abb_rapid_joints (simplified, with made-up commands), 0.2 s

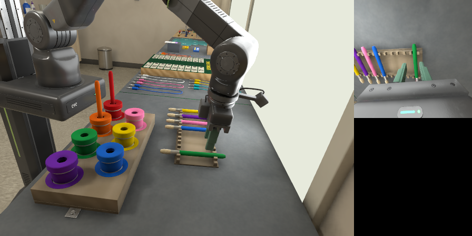R joints 9 61 60 7 66 -27, 649 -135 71, -11 13 -99, 25 -96 -16, 34. Torso joints 458. Camera 693 -635 382, -23 86 -46, 95 30 7
MoveAbsJ [9.2,61.1,60.3,7.2,66.0,-27.5], v10, fine, tool0;
g_MoveTo 33.5;
Set_torso [457.6];

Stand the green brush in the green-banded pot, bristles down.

MoveAbsJ [9.2,63.0,60.6,7.4,63.8,-27.8], v150, fine, tool0;
